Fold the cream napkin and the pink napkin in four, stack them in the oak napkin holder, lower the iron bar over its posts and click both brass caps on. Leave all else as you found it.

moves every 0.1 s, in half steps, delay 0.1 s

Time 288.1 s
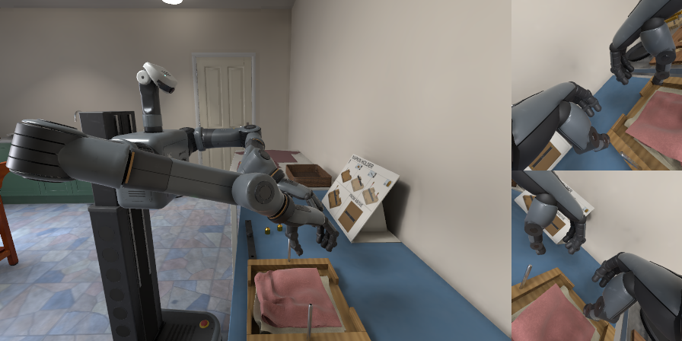C514 R534579386520597511593477530044t517517624i526577625m506577625r485577621e418514349 L536579418522597490409524533044t517484623i526423624m506423625r485423621e495529520

R503500600497504508500 L514498611505504510500e490486607
R499500602497504508500 L512498611507504510500e481484604
R496500605497504508500 L508500614507504510500e475488596
R492494607497504508500 L508498612507504510500e469484593
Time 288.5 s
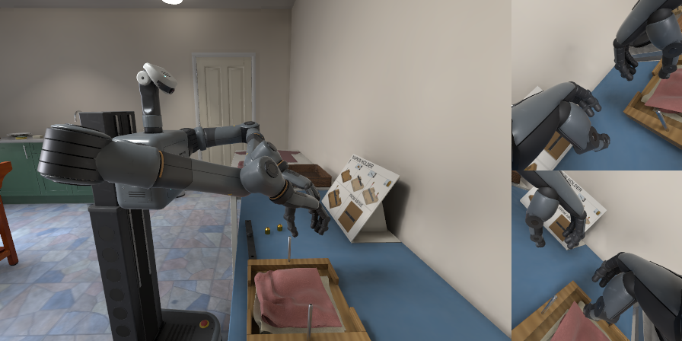C514 R535579408514599508595484528044t517517624i526577625m506577625r485577621e428516350 L539578443515599492409517537044t517484623i526423624m506423625r485423621e494526543

R486498609495504508500 L508502610507504510500e462482587
R476504610497504508500 L509504602505506510500
R468508609498506506500 L509508594505506508500
R464514605498506506500 L506512586504504506500
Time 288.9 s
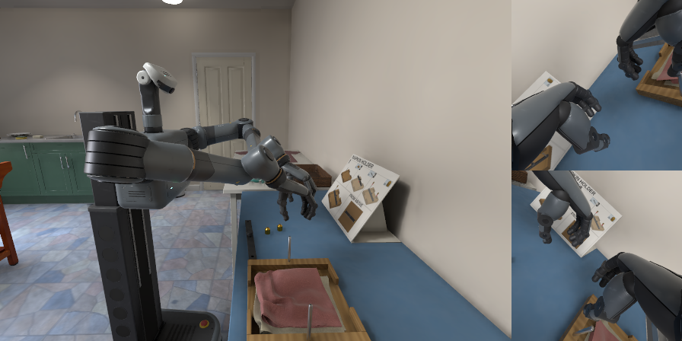C514 R531579431508600504596491525044t517517624i526577625m506577625r485577621e442517354 L541579466508600495409509541044t517484623i526423624m506423625r485423621e486523562

R457518603496504506500e571510537 L504518580504504506500
R453524602496502504500e571510545 L504524576502504506500
R453530600498504504500e572516551 L503530572502504504500
R455538596498504506500e573522561 L503540572504504506500
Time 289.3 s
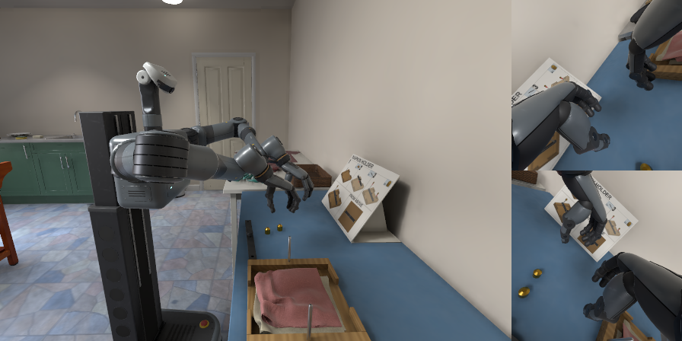C514 R522583453505600502597495522044t517517624i526577625m506577625r485577621e458520362 L542583483504600497410505544044t517484623i526423624m506423625r485423621e478523574

R457548591498504506500e571528569 L503546568504506506500
R464564581498504504500 L503562564502506506500
R473574568498504504500 L504576556
R485572543 L503572538
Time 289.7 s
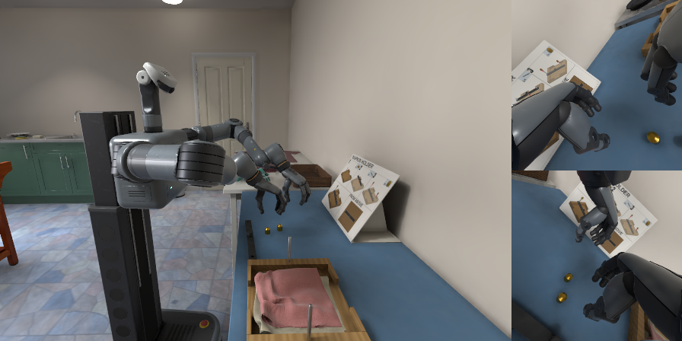C514 R513595472501600500598499519044t517517624i526577625m506577625r485577621e473526376 L542595497500600499412500547044t517484623i526423624m506423625r485423621e471525581

R494558523 L501558520e500518502
R496534506 L500532506502500500500e504508498
R498512500 L500510500
L498500498
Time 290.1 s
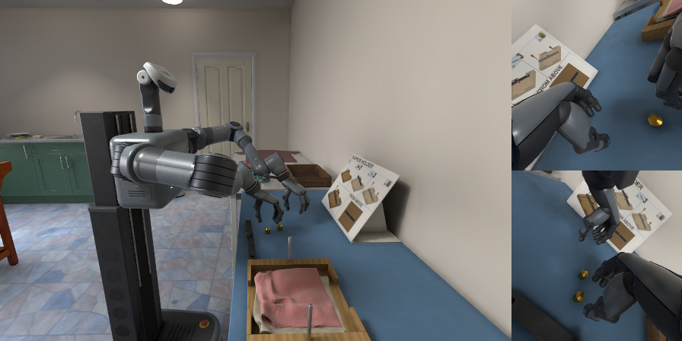C514 R512605476500600500598500518044t517517624i526577625m506577625r485577621e478534383 L543605501500600500412500548044t517484623i526423624m506423625r485423621e470529583

hold
hold
hold
hold
L500498498
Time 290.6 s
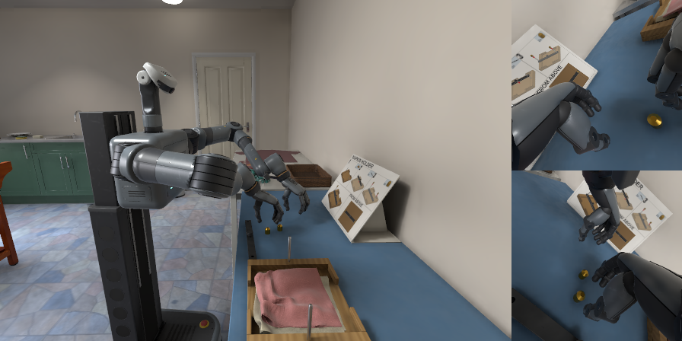C514 R512605476500600500598500518044t517517624i526577625m506577625r485577621e478535383 L543605501500600500412500548044t517484623i526423624m506423625r485423621e470529583

hold
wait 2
B495500496
B483500486
B468501473
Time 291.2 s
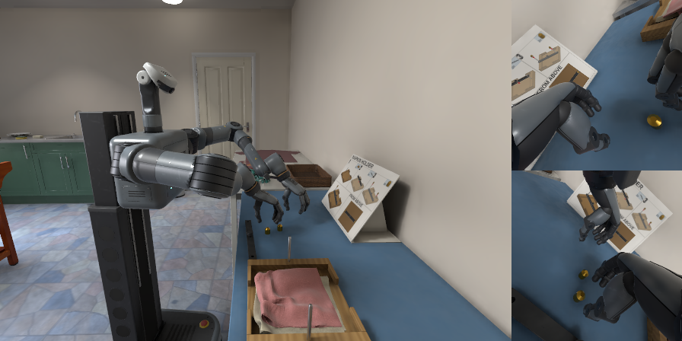C514 R512605476500600500598500518044t517517624i526577625m506577625r485577621e477535383 L543605501500600500412500548044t517484623i526423624m506423625r485423621e470529583

L492494497 B460501464
R490494497 B462501467
L498498498500500500500 B475501479
hold
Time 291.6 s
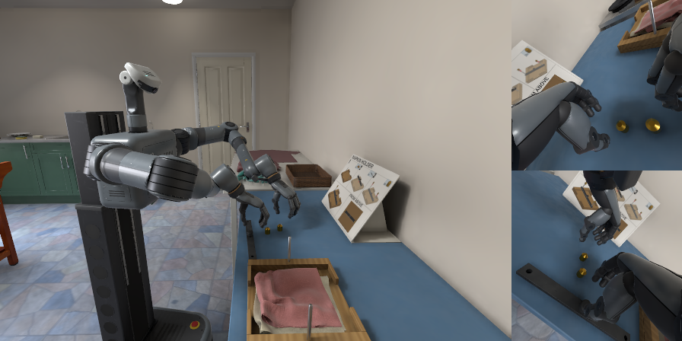C514 R495605468501600500600499510044t517517624i526577625m506577625r485577621e454535378 L528604489501600500417500555044t517484623i526423624m506423625r485423621e465529577

L513510504
hold
hold
L492492499
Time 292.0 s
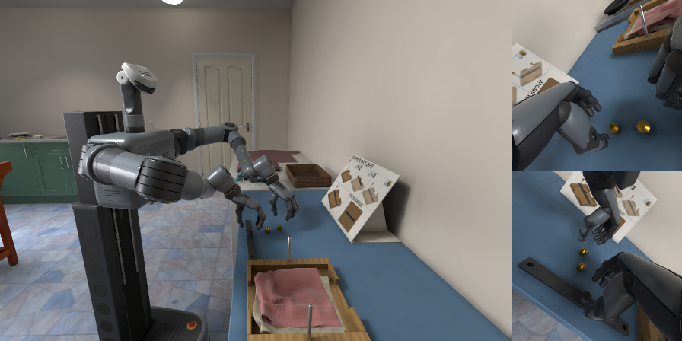C514 R495606467500600500600500508044t517517624i526577625m506577625r485577621e451535377 L528606488499600500417499556044t517484623i526423624m506423625r485423621e464529577

hold
hold
hold
hold
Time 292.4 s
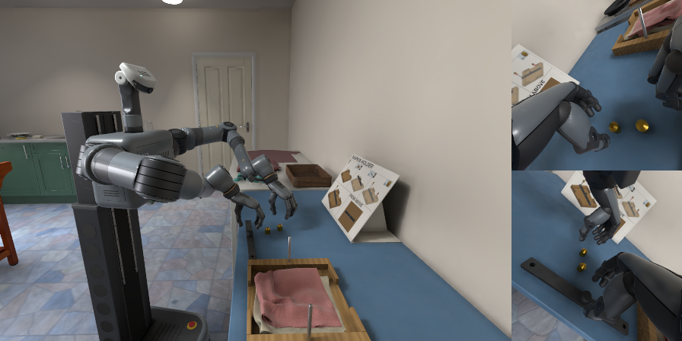C514 R494605467500600500600500508044t517517624i526577625m506577625r485577621e451535378 L527605488500600500417500556044t517484623i526423624m506423625r485423621e463529577

hold
Rt500499500i500501500
Rt500494501i501508501m500504501r500495499
Rt500484501i501514501m500513501r501482490
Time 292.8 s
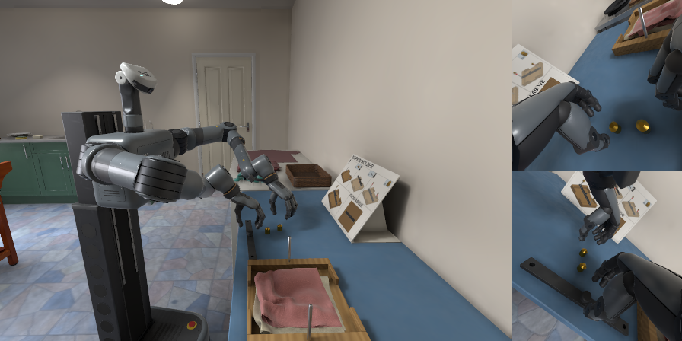C514 R494605467500600500600500508044t517517624i526577625m506577625r485577621e451535378 L527605488500600500417500556044t517484623i526423624m506423625r485423621e463529577

Rt500477499i502523499m500523501r503464468
Rt500477497i502521497m500525499r502470456
Rr501483459
Ri501506499
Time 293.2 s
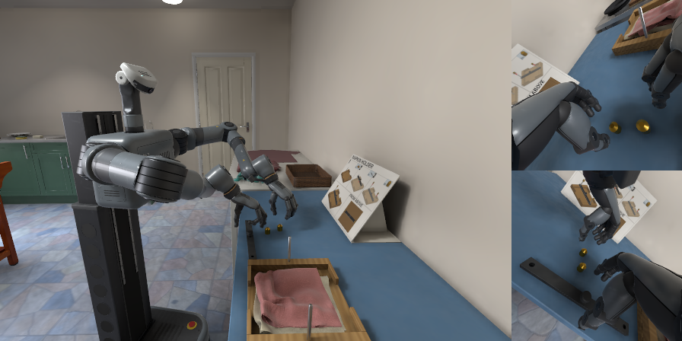C514 R494605467500600500600500508087t517495624i528600625m506599626r487543591e451535378 L527605488500600500417500556044t517484623i526423624m506423625r485423621e463529577

Rr500500491
Ri500501500r500500497
Rr500500498
R500502500t500509502i499494501m500498500 L500502500t500499500i500501500m500501500r500501500
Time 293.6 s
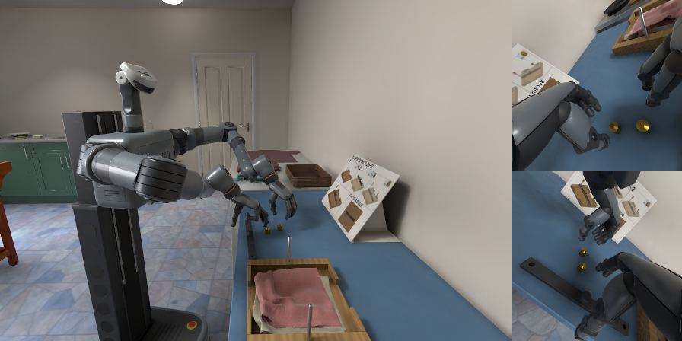C514 R494605467500600500600500508096t517487622i529606623m506607625r487540568e451535378 L527605488500600500417500556044t517484623i526423624m506423625r485423621e463529577

R500518502t500514502i499488501m500492500 L493518493t500496500i500502500
R500536502t500517501i499485501m500488500 L487538486t500499500i500501500
R500544502t500513500i499488500m500488500 L490546490
R500544500t500511500i499488500m500488500 L497542496
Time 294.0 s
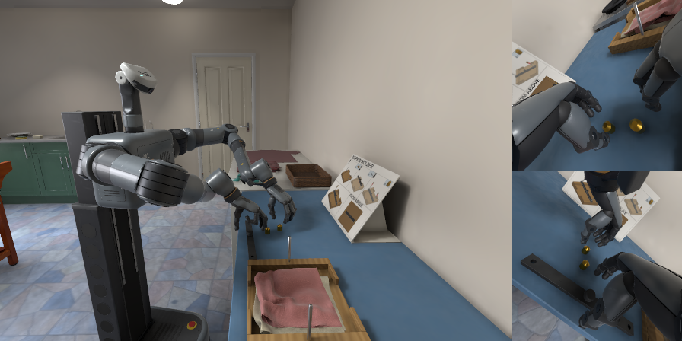C514 R494610467500600500600500508075t517503624i528592625m506597624r487540567e451537378 L525610486500600500417500556041t517482623i526425624m506424624r485423621e464532576

R500542500t500508500i499488500m500488500 L500538500
R500540500t500508500i500495500m500488500e503516508 L498534500
R500526500i500495500m500490500e503510508 L498522500
Rm500495500
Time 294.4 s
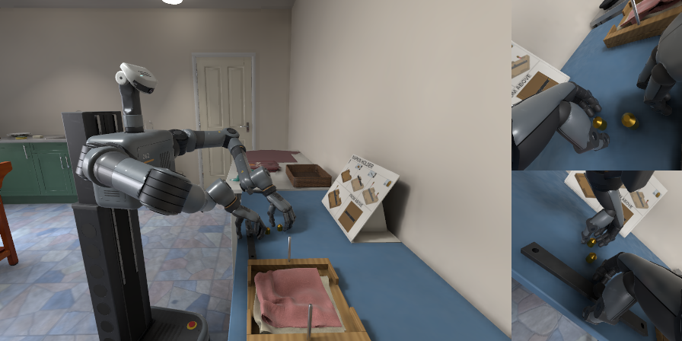C514 R494619467500600500600500508052t517513624i527581625m506583625r487540567e452542380 L525618486500600500417500556042t517483623i526425624m506424624r485423621e465537575

Ri500498500m500499500
Rt501514499i499493500m500495499r500500498
Rt502526495i499488498m500489497r500500497
Rt502527495i499487498m500488497r500500497
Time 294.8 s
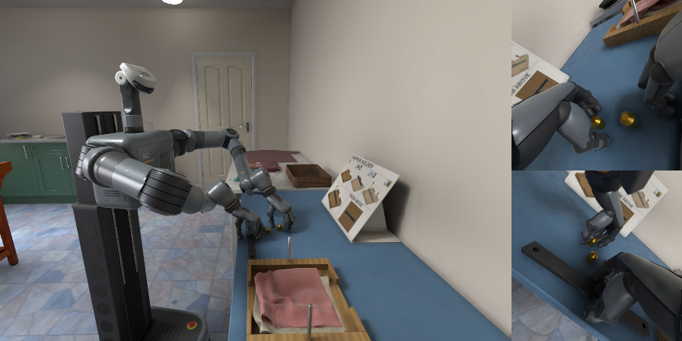C514 R494619467500600500600500509042t517518623i526576625m506577624r487540566e452543380 L525619486500600500417500556042t517483623i526425624m506424624r485423621e465538575

Rt501512497i500494499m500494499r500500497 L502500502
Rt499482502i501509501m500508502r500500503
Rt499479502i501511501m500510502
Rt499479502i501511501m500509502
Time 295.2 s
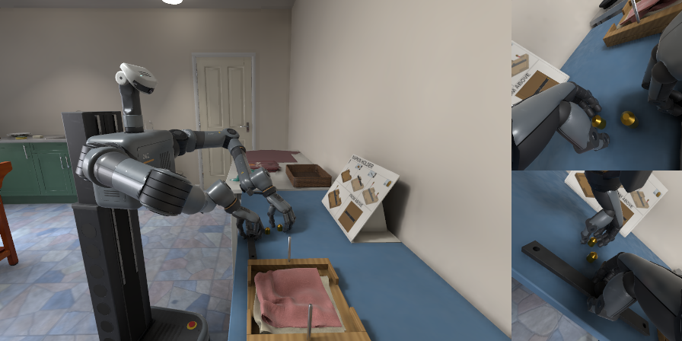C514 R494619467500600500600500508025t517529622i526571624m506572623r487540563e452543380 L525619486500600500417500556042t517483623i526425624m506424624r485423621e465537575

Rt500488501m500502501
R500500500i500499500
hold
Rt500502500i500497500m500499500
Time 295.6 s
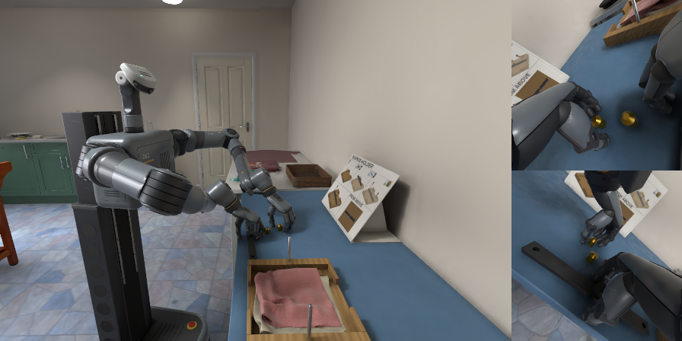C514 R494619467500600500600500508054t517509624i527580625m506579625r487540567e452543380 L525619486500600500417500556042t517483623i526425624m506424624r485423621e465537575

Rt500505500m500499500
Rt500506500
Rt500506500 Lr500501500
Rt500505500m500499500 Lt500495500i500505500m500506500r501506500
Rt500505500 Lt500489500i499511500m500512500r501512500
Lt500489500i499511500m500512500r501512500
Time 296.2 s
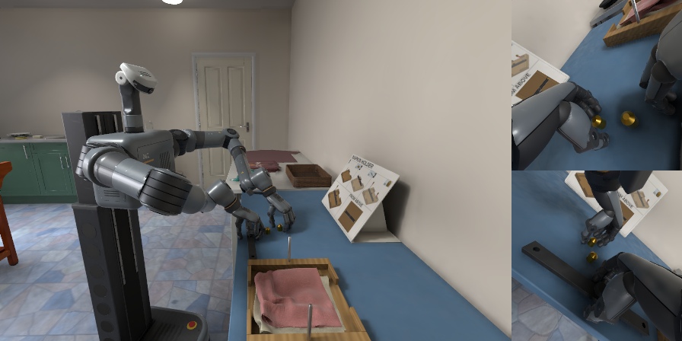C514 R494619467500600500600500508047t517515624i526578625m506578625r487540567e452543380 L525619486500600500417500556037t517481623i526427624m506427625r485427621e465537575

Lt500490500i499511500m500512500r501512500
Lt500491500i500504500m500505500r501506500
Lt500498500i500505500m500504500r500504500
Lt501498499i500502499m500501499r500504500
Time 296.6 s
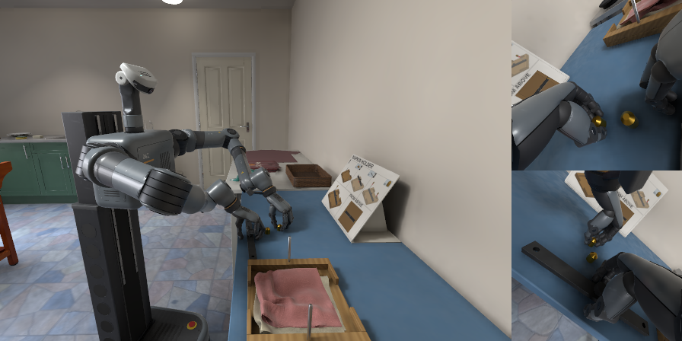C514 R494619467500600500600500508045t517516624i526578625m506578625r487540567e452543380 L525618486500600500417500556016t517470624i525437625m506438625r486440621e465537575

Lt501490496i499507497m500504498
Rt501501499 Lt502480493i499511496m500506497
Lt502479493
Li499512496m500508497r500502500
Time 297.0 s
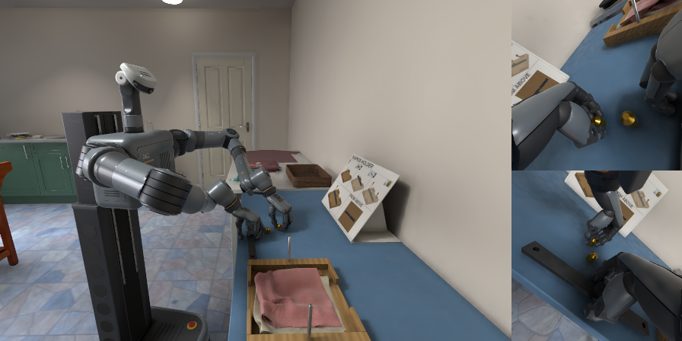C514 R494619467500600500600500508044t517517624i526578625m506578625r487540567e452543380 L525619486500600500417500556014t517469623i525439624m506439624r487443621e465537575

Rt500499500m500501500
Rt499498501 Li499513496
hold
hold
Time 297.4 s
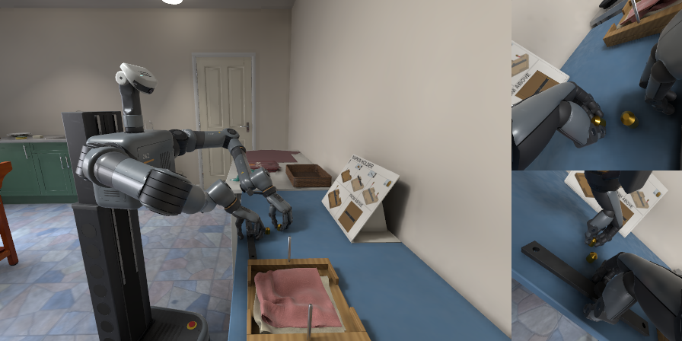C514 R494619467500600500600500508044t517517623i526578625m506578625r487540567e452543380 L525619486500600500417500556013t516469623i525439624m506439625r487445621e465537575

hold
Rt500498500
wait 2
Rt500498500
hold
Rt499498500
Lt504480493i499511496
hold
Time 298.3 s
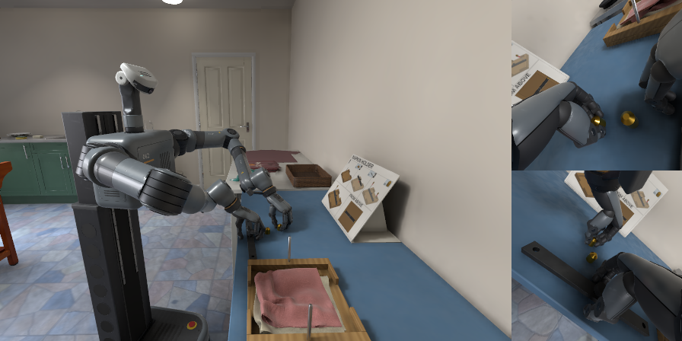C514 R494619467500600500600500508046t517516624i526578625m506578625r487540567e452543380 L525619486500600500417500556013t516469623i525440624m506439625r487445621e465537575

Rt500498500
hold
Lt503487496i499508497m500506497
hold
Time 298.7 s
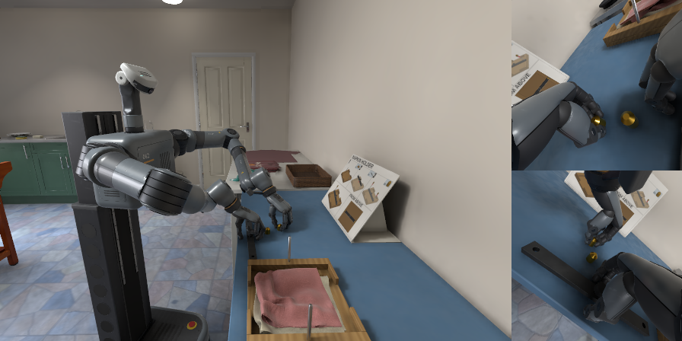C514 R494619467500600500600500508046t517515624i526578625m506578625r487540567e452543380 L525619486500600500417500556013t517469623i525439624m506439625r487445621e465537575

Lt502487496
Lm500506498
Rt500499500
hold
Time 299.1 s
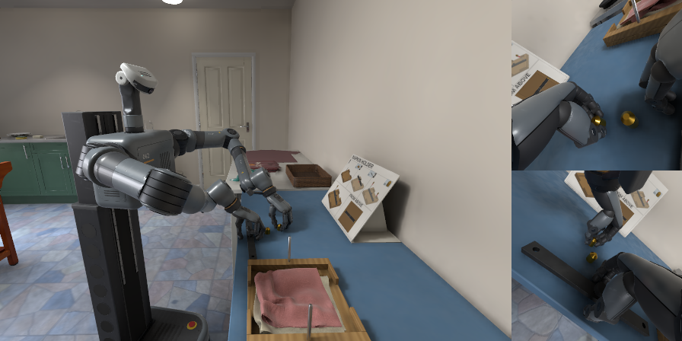C514 R494619467500600500600500508047t517515624i526578625m506578625r487540567e452543380 L525619486500600500417500556013t517469623i525439624m506439624r487445621e465537575

hold
hold
hold
hold
Rt500501500
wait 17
R500498500t500501500
R500496500
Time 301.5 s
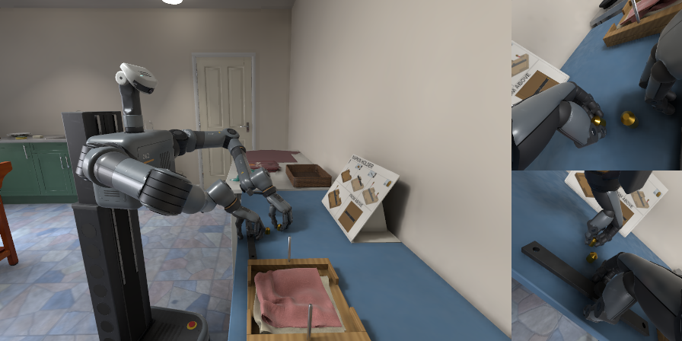C514 R494619467500600500600500508046t517515624i526578625m506578625r487540567e452543380 L525619486500600500417500556013t517469623i525439624m506439625r487445621e465537575

hold
hold
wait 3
Lt501487496
hold
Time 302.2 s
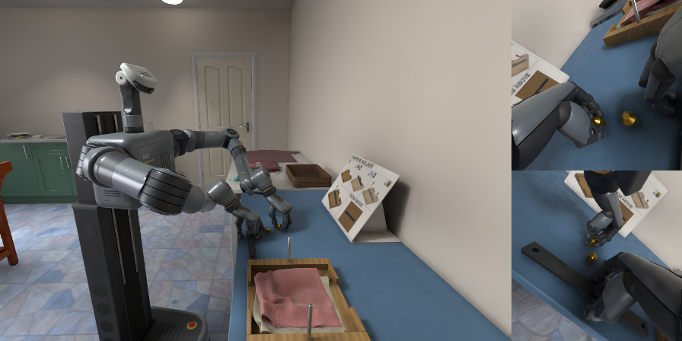C514 R494618467500600500600500508046t517516624i526578625m506578625r487540567e452542380 L525619486500600500417500556013t517469623i525439624m506439625r487445621e465537575

hold
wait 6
Rt500497500i500503500m500503500
hold
hold
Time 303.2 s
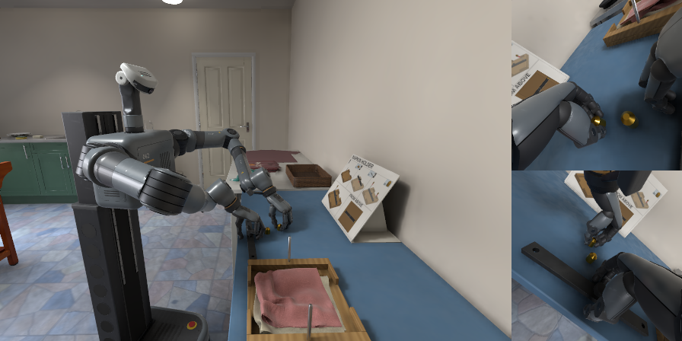C514 R494618467500600500600500508046t517515624i526579625m506579625r487540567e452542380 L525619486500600500417500556013t517469623i525439624m506439625r487445621e465537575

hold
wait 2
Rt500506500i499494500m500494500
Rt500512500i499489500m500489500
Rt500512500i499488500m500488500
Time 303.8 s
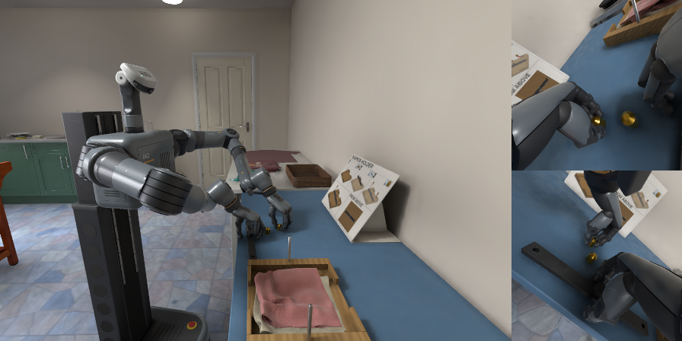C514 R494618467500600500600500508049t517514624i527580625m506580625r487540567e452542380 L525619486500600500417500556013t517469623i525439624m506439625r487445621e465537575

Rt500511500i499488500m500488500
Rt500510500i499488500m500488500
Rt500509500i500500499m500500499
Rt501503498i500498498m500498498r500500499
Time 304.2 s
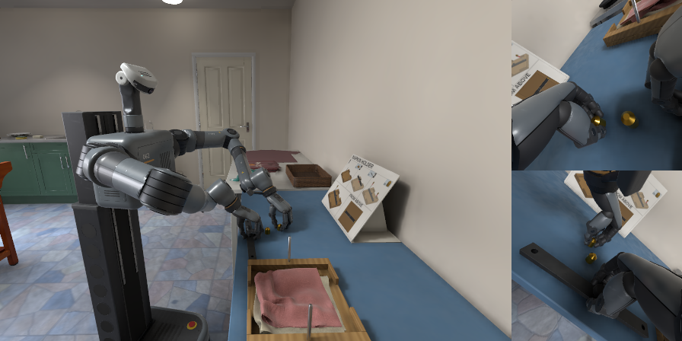C514 R495618467500600500600500508022t516527624i525566626m506566626r487540567e452542380 L526619486500600500417500556013t517469623i525439624m506439625r487445621e465537575

Rt502512495i500494497m500495496r500500497
Rt502518493i499487497m500488496
Rr500500497
Rt502520494i499488497r500500497
